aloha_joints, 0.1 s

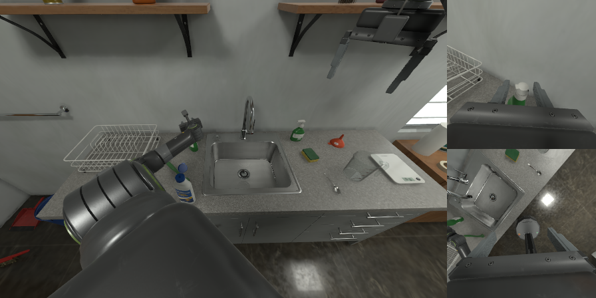R joints 122 -7 2 28 -115 32, 598 84 1515, 0 0 -100, 0 -100 0, 110. L joints 6 49 83 -21 -64 88, 502 718 1139, 38 87 -31, 92 -36 13, 51. Torso joints 939. Camera 116 61 1652, 51 49 -71, 69 -72 0
[0.096, 0.861, 1.457, -0.360, -1.125, 1.534, 0.46, 2.137, -0.124, 0.040, 0.483, -2.009, 0.566, 1.00, 0.939]

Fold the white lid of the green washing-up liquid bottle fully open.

[0.096, 0.861, 1.458, -0.360, -1.125, 1.534, 0.16, 2.137, -0.124, 0.040, 0.483, -2.009, 0.566, 1.00, 0.939]
